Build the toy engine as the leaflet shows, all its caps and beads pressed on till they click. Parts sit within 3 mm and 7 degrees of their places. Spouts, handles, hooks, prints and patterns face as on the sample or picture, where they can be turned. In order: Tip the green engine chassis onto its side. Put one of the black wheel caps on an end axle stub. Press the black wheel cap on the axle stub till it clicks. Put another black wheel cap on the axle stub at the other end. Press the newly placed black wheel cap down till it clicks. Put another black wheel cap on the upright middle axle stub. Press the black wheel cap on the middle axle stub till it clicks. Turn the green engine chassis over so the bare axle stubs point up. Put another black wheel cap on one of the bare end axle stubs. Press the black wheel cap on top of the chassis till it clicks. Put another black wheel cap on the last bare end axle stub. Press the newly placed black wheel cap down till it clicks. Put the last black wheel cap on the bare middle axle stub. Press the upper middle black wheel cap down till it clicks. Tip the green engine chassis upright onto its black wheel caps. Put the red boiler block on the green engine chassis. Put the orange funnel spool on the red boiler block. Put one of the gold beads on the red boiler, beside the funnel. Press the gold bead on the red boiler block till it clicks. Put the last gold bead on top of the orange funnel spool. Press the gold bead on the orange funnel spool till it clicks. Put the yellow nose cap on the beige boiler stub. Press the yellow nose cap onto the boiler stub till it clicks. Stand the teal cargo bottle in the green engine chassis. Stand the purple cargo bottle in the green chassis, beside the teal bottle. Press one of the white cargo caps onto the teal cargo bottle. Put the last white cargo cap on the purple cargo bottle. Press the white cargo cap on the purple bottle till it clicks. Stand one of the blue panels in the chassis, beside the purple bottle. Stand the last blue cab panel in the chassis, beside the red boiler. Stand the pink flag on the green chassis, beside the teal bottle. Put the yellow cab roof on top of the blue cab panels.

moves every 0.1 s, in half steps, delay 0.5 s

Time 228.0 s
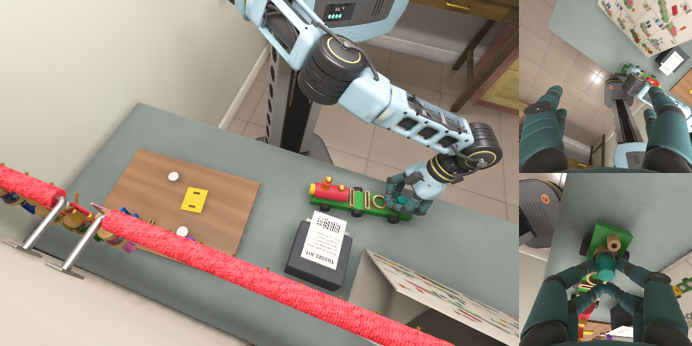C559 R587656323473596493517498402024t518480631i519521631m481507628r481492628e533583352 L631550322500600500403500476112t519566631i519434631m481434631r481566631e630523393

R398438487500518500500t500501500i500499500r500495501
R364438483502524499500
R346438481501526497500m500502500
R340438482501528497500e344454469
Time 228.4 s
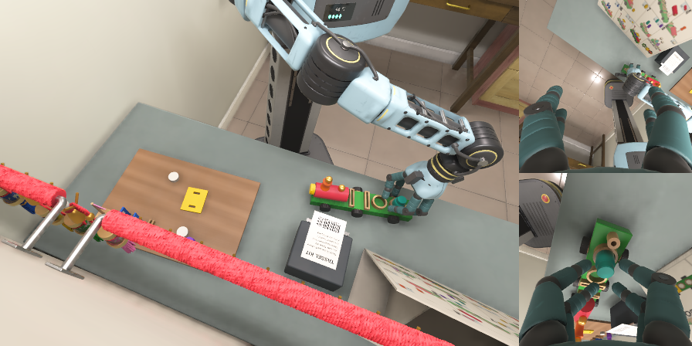C559 R586654323473596493517498402036t518474631i519526631m481521630r481480630e531581351 L631550322500600500403500476112t519566631i519434631m481434631r481566631e630523393

R336440481502528499500
R334446482503528501500
R331454481503528501500
R331466481503528501500e356480527
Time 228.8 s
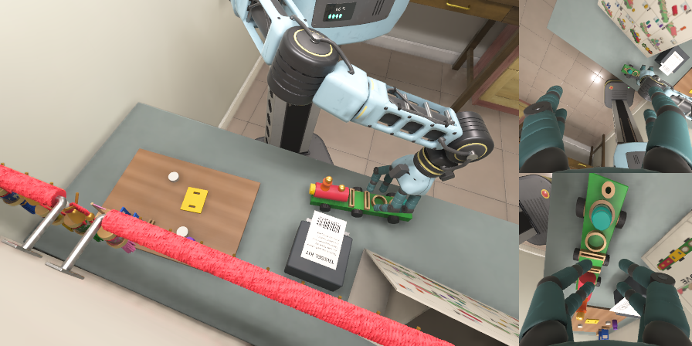C559 R569644320473596495507497400034t518475631i519525631m481525631r481475631e511573342 L631550321500600500403500476112t519566631i519434631m481434631r481566631e630523393

R328476480503528501500e366488536
R328488480503530501500e370492547
R328498480503530501500
R328508480503530501500
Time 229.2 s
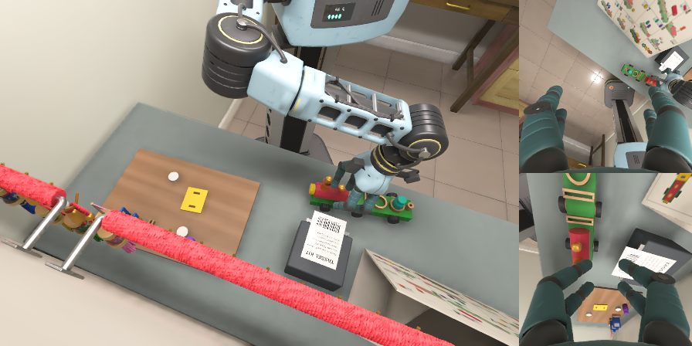C559 R543636317474597499493497400034t518475631i519525631m481526631r481475631e486567341 L631550322500600500403500476112t519566631i519434631m481434631r481566631e630523393

R328516480503528503500
R328522480501528504500
R331530476501528504500
R345544467501526504500e453518540
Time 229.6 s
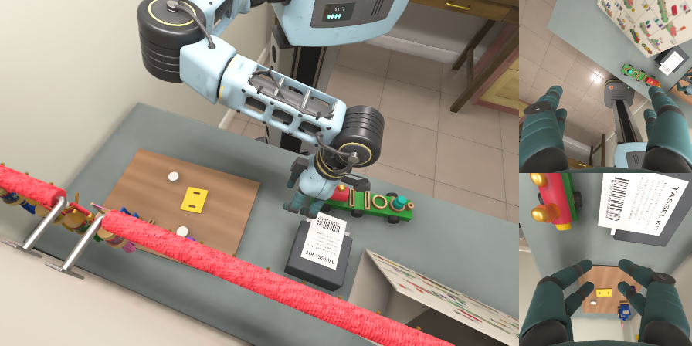C559 R517633313475597504477499403034t518475631i519525631m481526631r481475631e465565347 L631550322500600500403500476112t519566631i519434631m481434631r481566631e630523393

R366560456501520502500e481518516
R397578442501514502500e509522490
R427590434e535528469
R452584439
